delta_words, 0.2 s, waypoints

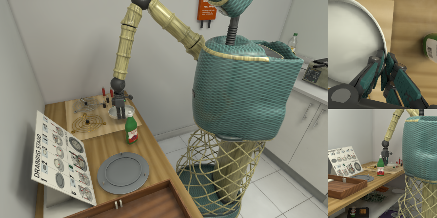R -259 744 1048, 0 100 -1, 18 -1 -98, 7. Base. Camera 845, 1 55 84, 100 -2 0

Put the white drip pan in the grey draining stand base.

R left 3 up 54 near 11 tipaway 1 ccw 2 close 6 B500500500
